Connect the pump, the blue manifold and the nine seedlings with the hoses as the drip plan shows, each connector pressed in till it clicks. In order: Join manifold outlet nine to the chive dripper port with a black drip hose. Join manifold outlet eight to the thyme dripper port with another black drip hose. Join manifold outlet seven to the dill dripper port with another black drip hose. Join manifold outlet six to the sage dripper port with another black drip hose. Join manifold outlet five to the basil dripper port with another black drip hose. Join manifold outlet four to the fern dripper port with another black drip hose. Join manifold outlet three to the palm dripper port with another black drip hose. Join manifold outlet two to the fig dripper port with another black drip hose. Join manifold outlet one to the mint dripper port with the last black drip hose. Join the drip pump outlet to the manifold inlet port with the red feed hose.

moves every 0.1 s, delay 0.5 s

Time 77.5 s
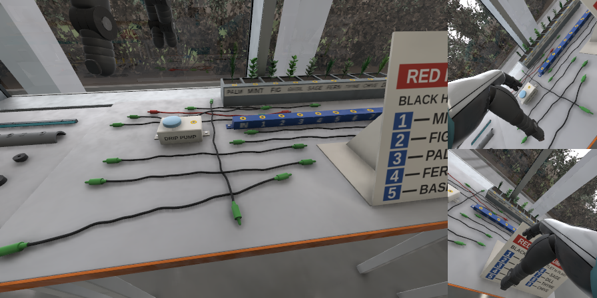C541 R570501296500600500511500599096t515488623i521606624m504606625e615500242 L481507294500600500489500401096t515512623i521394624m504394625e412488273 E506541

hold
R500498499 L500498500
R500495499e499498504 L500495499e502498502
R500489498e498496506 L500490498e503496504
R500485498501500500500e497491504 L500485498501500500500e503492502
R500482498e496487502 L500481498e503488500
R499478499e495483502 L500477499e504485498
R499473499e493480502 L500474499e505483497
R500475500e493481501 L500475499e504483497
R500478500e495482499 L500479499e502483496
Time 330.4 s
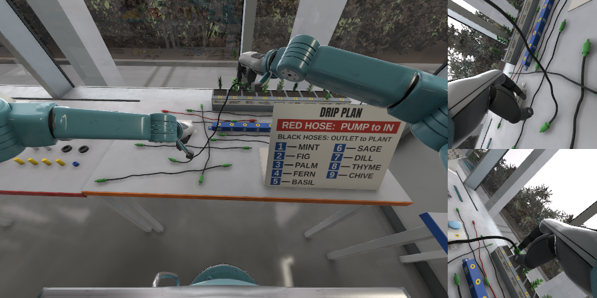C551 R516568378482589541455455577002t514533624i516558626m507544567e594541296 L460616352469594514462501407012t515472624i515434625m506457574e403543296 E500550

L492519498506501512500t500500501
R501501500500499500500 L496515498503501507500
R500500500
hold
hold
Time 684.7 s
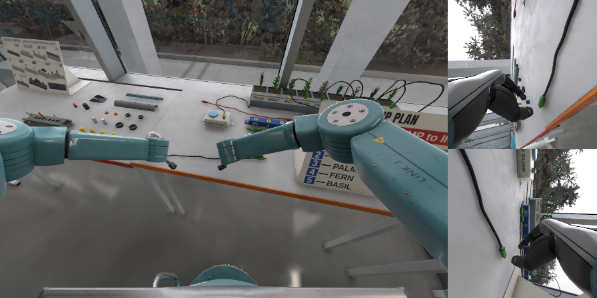C551 R537627352571571503504492600011t515529624i515565626m507544575e559553303 L420627356430571508496508400011t515472624i515435625m507456574e402553294 E500550

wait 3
R501511499500502500500e498513498 L501511498500498500500
R503522499500504500500e496525495 L501522497
R502524499500504500500e495523494 L501524498500499500500
R501517500 L501517500
R500510499500500500500 L500511500
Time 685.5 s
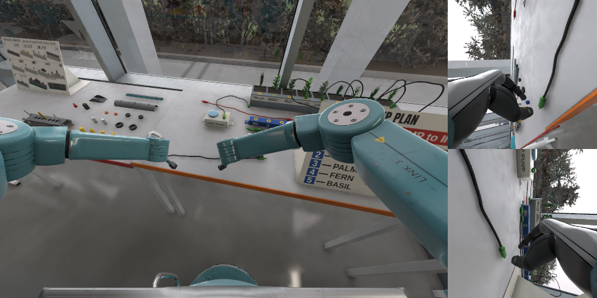C551 R538627352571571503504492600011t515529624i515565626m507544575e559553303 L420627356430571508496508400011t515472624i515435625m507456574e402553294 E500550

R500506500 L500506500
hold
Lt503500500
hold
Rt503505500i501494500 Lt503495500i500505500
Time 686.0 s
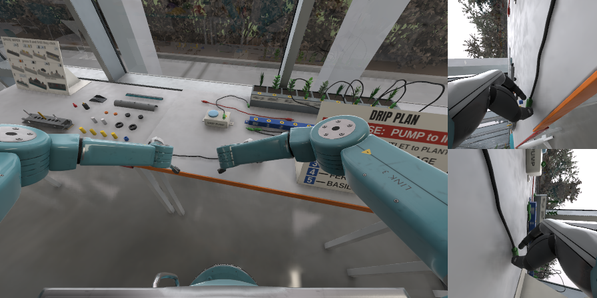C551 R538635351571571500509492599011t515529624i515565626m507544575e557561301 L421635356430571507498508400011t515472624i515435625m507456574e405559294 E500550

Lt503496500i501505500
Ri501494500 Lt503496500i501506500
Rt503505500i501494500 Lt503495500i501506500
Ri501493499 Li501506500
Rt502501500i500497499 Lt503496500i501507499
Rt503506498i501492497m500500499 Lt503497499i501505498
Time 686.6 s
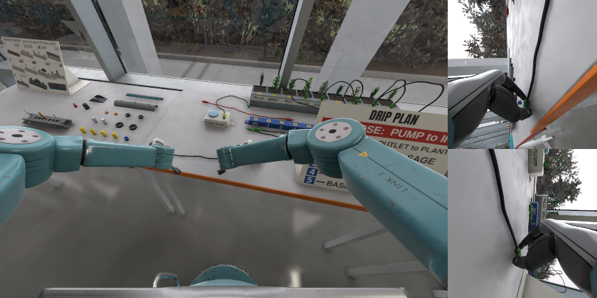C550 R538636351571571500508492599009t512530624i515564626m507544575e557562301 L421636356430571507498508400010t512471624i515436626m507456574e406559295 E500550

Rt503512496i502487495m500500497 Lt503491497i501511496m500500498
Rt504516495i503484494 Lt504485495i503515494m500500497
Rm500500497 Lt504484495i503516494
Ri503484494m500500497 Lm500500497
Rm500500497 Lm500500497
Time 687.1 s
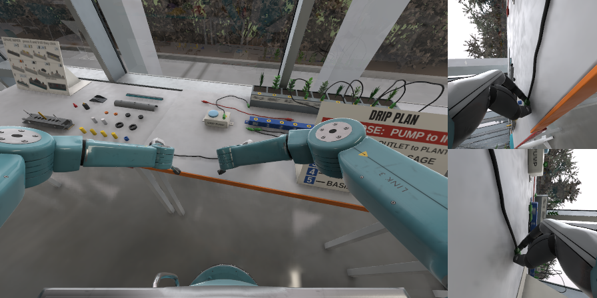C550 R538636352571570500508492599003t513533625i516558626m507544575e557562301 L421636356430571507498508400003t512467624i516441626m507456574e406559295 E500550

Rm500500497 Lm500500497
hold
Rm500500497 Lm500500497
R500501500 L501501501
R497492500500500501500t503513496i502486495m500500497 L506493509499500499500t503487496i502514495m500500497
R495480501501500503500m500500497 L513482518499501497500m500500497
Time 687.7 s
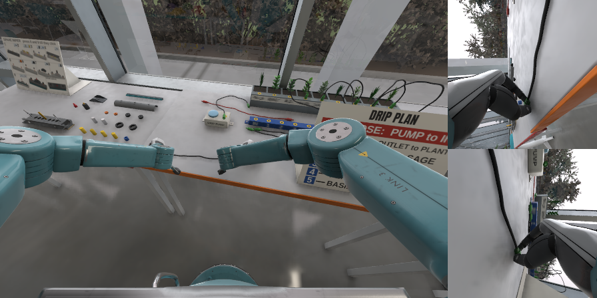C550 R538636352571570500508492599001t513534624i517557626m507544569e557562301 L421636356429571507498508400001t513466624i516443626m507456569e406559295 E500550

R499467506503500506500t503511497i501489496 L520473525498502494500t502490497i501511496
R505461511505500508500t502506498i500493498m500501498 L525471527496503491500t502494499i501507498m500499498
R513462516508500511500t502505499i500495498m500501500e531472504 L526479521495504488500t502495499i501506498m500499500
R520467519509500513500m500500501 L525487513494505485500
R524469519509500515500 L524491506494505484500t501494498i501505498m500500502e497490501
R524468518509500515500m500499502 L524491503494505484500
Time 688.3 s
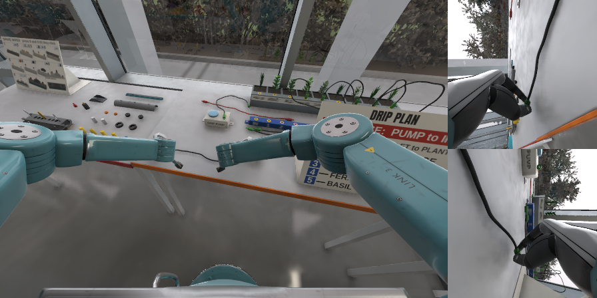C551 R537630352569573501508491599002t513534624i517557626m507544564e558560302 L424631361432573507497507400002t513466624i516443626m507456564e407558296 E500550

R521464517508500515500 L526489501494505483500
R519461515507499516500e539479487 L527485501494504483500
R517458513506499516500e536478485 L528482501494504483500
R515456511505500516500e533482484 L530481500495504483500
R513454510505500517500e530484483 L530479500495504483500
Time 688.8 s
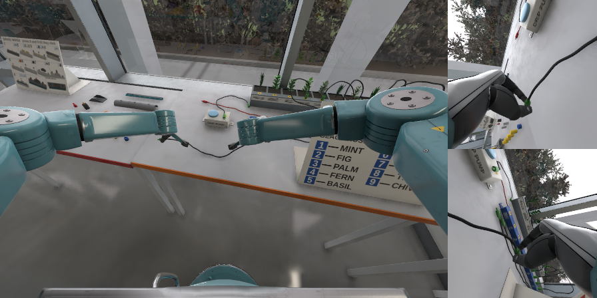C551 R545612361551585513512478597003t514533624i516557625m507545564e576546302 L439623368452587503490498400003t514467624i516443625m507455565e409551298 E500550

R512452510504499517500e528484482 L531477500495505483500
R511451509504499517500t500506498e523484483 L533475500495504483500
R510453507503500517500 L533476499494504484500
R509457507503500517500 L533478500495504483500
R509465508502500517500 L532481499495504483500t500494499m500501501
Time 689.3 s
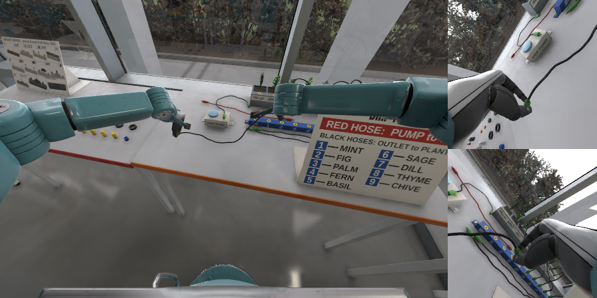C551 R553591368524594524518471594003t514533624i516557625m507544566e596536295 L455615368480598496481492402003t514467624i516442625m507455565e407548298 E500550

R509475509502501518500 L532485499495504483500
R509484508501501517500 L529488499495504484500
R506493505501500511500 L518495499497502490500
hold
L500500500
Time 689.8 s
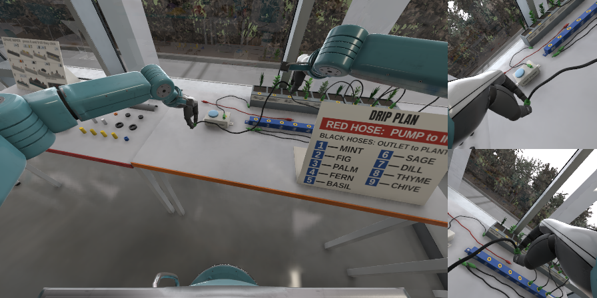C551 R557567373494595531527472592003t513533624i516558625m507544566e608529287 L473602368510599487470490405003t514467624i516442625m507455565e410546299 E500550

hold
hold
hold
hold
B501499500
